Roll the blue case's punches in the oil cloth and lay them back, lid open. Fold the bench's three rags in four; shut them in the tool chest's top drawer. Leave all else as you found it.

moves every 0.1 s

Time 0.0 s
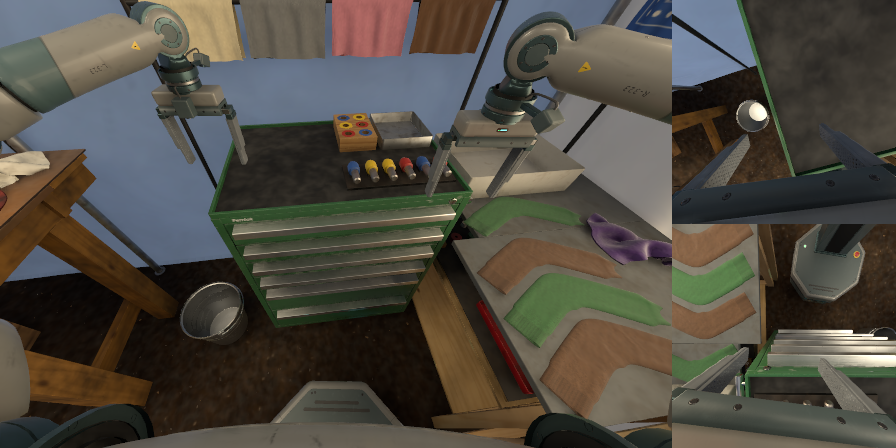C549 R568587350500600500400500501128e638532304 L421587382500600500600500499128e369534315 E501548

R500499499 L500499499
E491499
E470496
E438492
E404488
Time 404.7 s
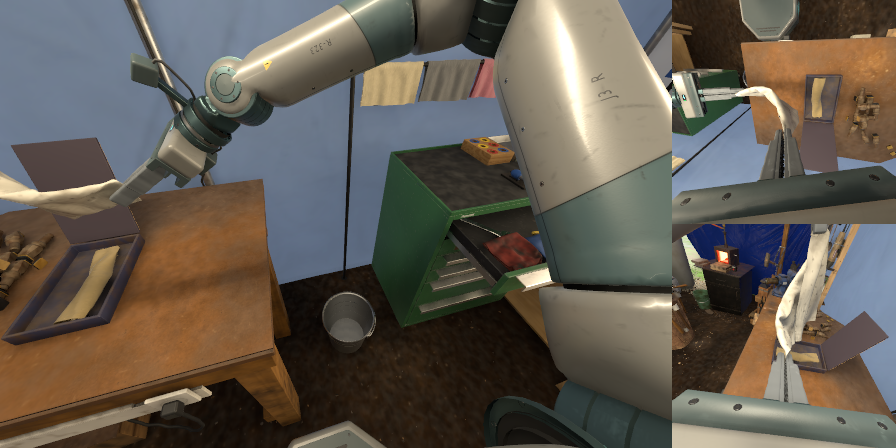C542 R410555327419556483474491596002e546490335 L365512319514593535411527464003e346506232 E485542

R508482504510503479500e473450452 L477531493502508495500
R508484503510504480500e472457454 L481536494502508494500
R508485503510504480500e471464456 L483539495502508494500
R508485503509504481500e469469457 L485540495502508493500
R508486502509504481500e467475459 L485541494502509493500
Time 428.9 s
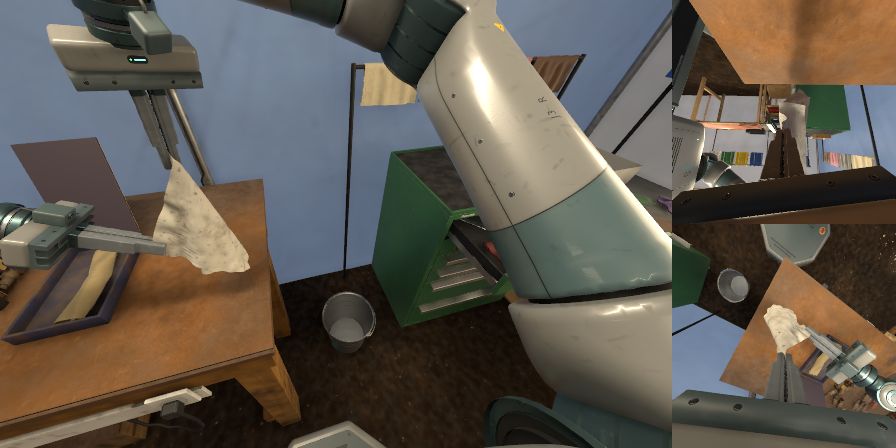C542 R429547340477596513421489439002e527501338 L415584326586548520470515594002e335547230 E485542

R504503495498522499500 L485492493501502512500
R503503495497522499500 L486492493502502513500
R503504495497522499500 L486492493502502513500
R504503495497523499500 L486492493502502512500
R504503495497523499500 L486492493502502512500
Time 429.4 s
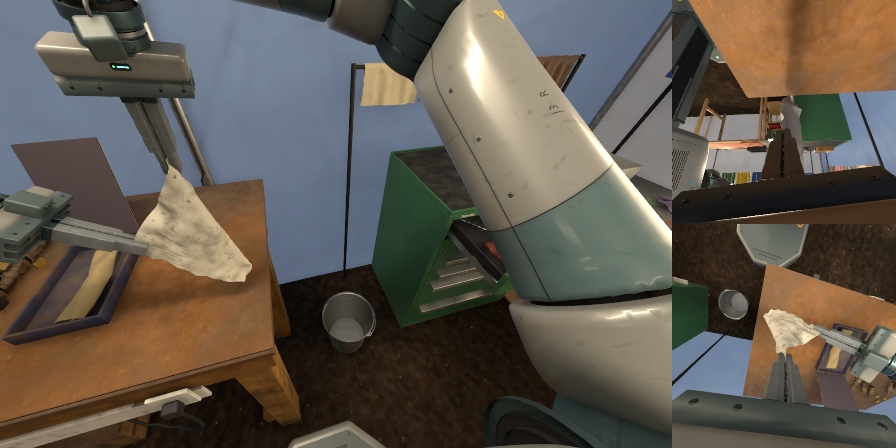C542 R430549338482597515407489465002e525499336 L409581323577561519470508595002e335543228 E485542

R504503495498522499500 L486492493501502512500
R504504495497522499500 L486492493501501512500
R504505494497522500500 L486492494501501512500
R504505494497522500500e493495494 L487491494501501512500
R504506494497522501500e495495495 L488491494501501512500
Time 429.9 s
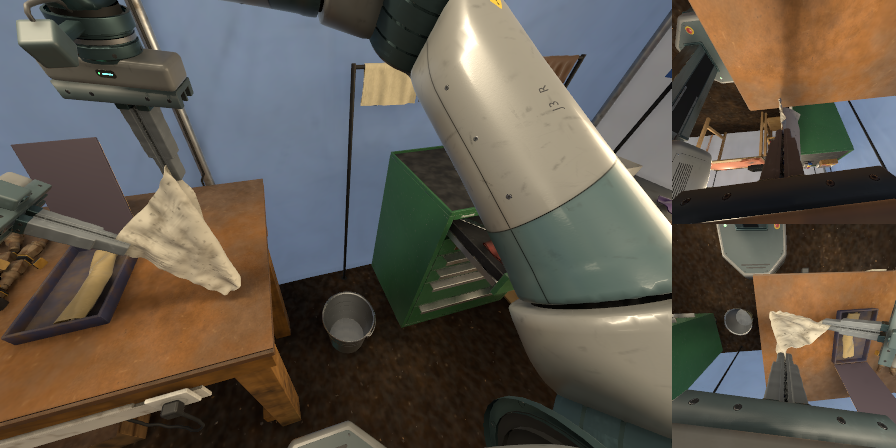C542 R431550336488598516401489492002e523497334 L404579321568571519471503596002e335540227 E485542

R504507495496522501500 L489491494500501511500
R504507494496522501500 L490492494500501511500
R504508494496523501500 L490492495500501511500e502487502
R504508494496523501500 L490492495500501511500
R504508494496522501500 L489492495500500511500
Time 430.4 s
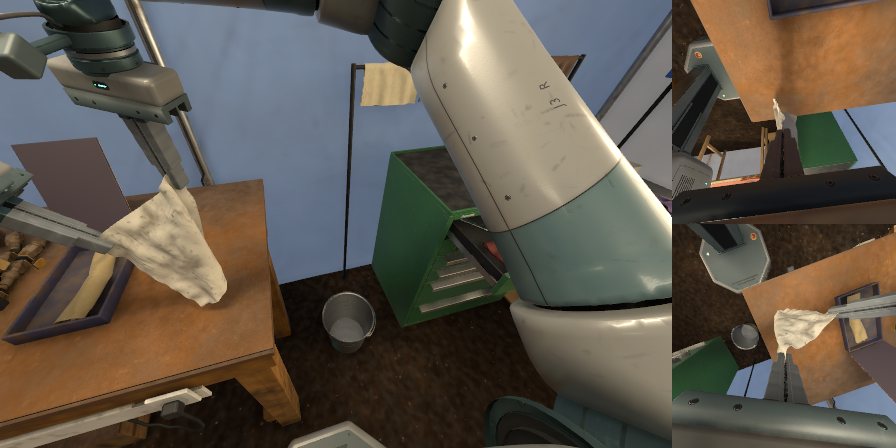C542 R432554334492599514404488525002e522495332 L399576319556581518472498596002e336536227 E485542

R504507493496522501500 L490492494500500511500
R504507494496522501500 L489492494501500511500
R503507493496522502500 L490492495500501511500
R503508493497522502500 L490492495500501511500
R503508494497522502500 L492492495499500511500
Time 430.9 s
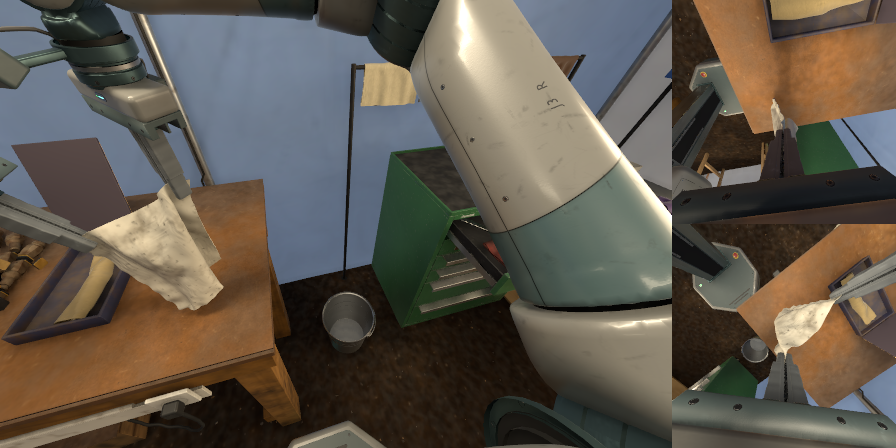C542 R432557333494599511414489550002e522495332 L394574317546587518473494596002e336533227 E485542

R504508494498523502500 L493492496499500510500
R504508494498523502500 L494492496499499510500
R504509493498522503500 L494493496499499510500
R504509494498522503500e501496497 L494493496499499510500
R504509494498522503500 L494493496499499510500
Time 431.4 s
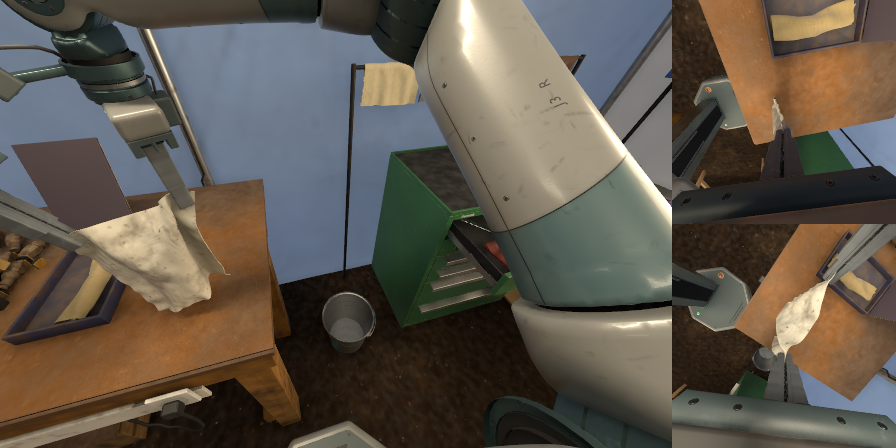C542 R433561330494599510435489575002e522494332 L391571316532593517473492596002e337529229 E485542

R503509494498522503500 L494492496499499510500
R504509494498522502500 L494492496499499510500
R503509494499523502500 L494492497499499510500
R503508494499522502500 L494493497499500509500
R503507494499519502500 L495494497499500508500
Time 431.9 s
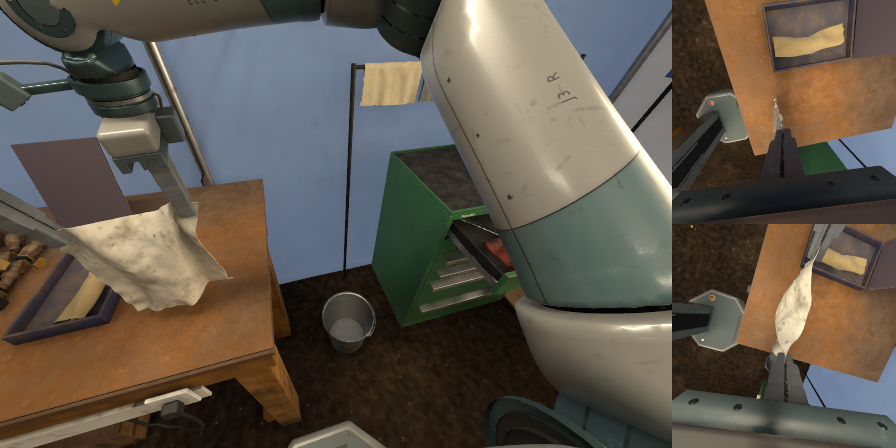C542 R434564328494599510460489591002e523492330 L388568315520597516473490596002e338525231 E485542

R503506495499515502500 L496495497499500507500
R503503497499510502500
L500497498
R502500499
hold
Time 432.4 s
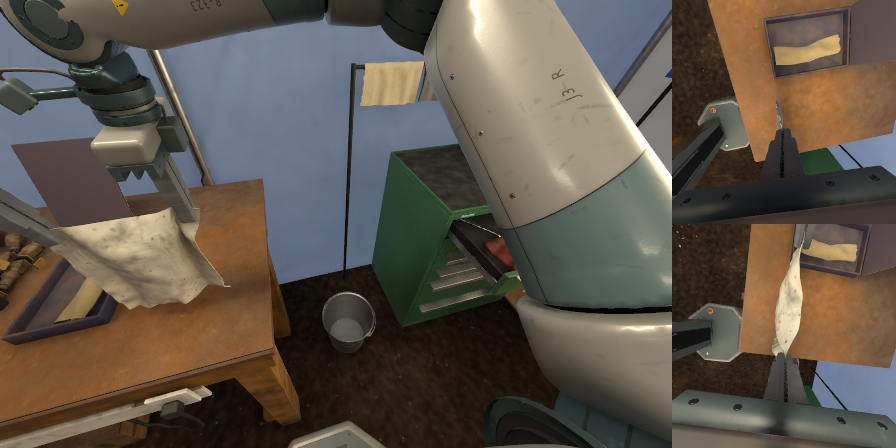C542 R434566327493599509473489596002e523491330 L387567314514598515474489596002e339523232 E485542

hold
hold
hold
hold
hold
